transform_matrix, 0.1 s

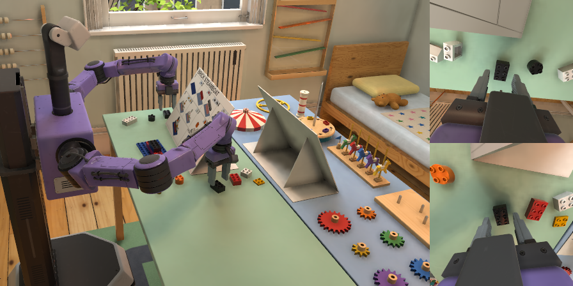R 527 -278 45, 0 0 -100, 96 27 0, 50. L 518 327 49, 0 0 -100, -100 7 0, 50. Base. Camera 6 -1394 889, 35 79 -50, 93 -37 6
right matrix: -0.275 0.962 -0.005 0.527 0.962 0.275 0.000 -0.278 0.002 -0.005 -1.000 0.045; gripper: 0.050
left matrix: -0.071 -0.997 0.000 0.518 -0.997 0.071 -0.002 0.327 0.002 -0.001 -1.000 0.049; gripper: 0.050
base: 0.000 0.000 0.000

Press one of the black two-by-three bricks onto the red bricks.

right matrix: -0.275 0.961 -0.005 0.527 0.961 0.275 0.000 -0.279 0.001 -0.005 -1.000 0.021
left matrix: -0.071 -0.997 0.000 0.518 -0.997 0.071 -0.002 0.327 0.002 0.000 -1.000 0.049
